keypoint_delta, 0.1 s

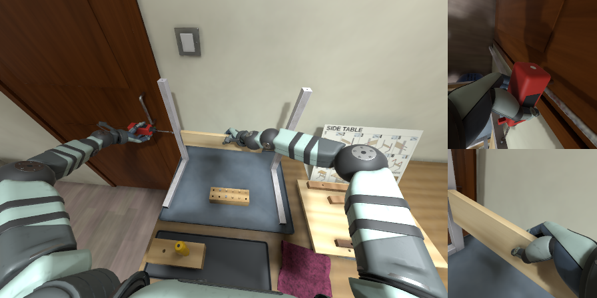R 4 507 505, -55 82 13, 0 -16 99, 9, tips 14 30 104, 19 53 107, 2 51 108, -10 49 103. L -392 489 583, 54 -10 84, -4 -99 -10, 34, tips 13 -12 106, 22 -56 107, 3 -61 106, -11 -61 102. Base. Head 6 48. Camera 700, 0 74 67, 100 0 0

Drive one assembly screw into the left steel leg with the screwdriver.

R496498499498497507498500489t503546465i495465479m501485493r501493497 L505499500502514501501485498t498483498i497515496m500506498r500506499 B500500500
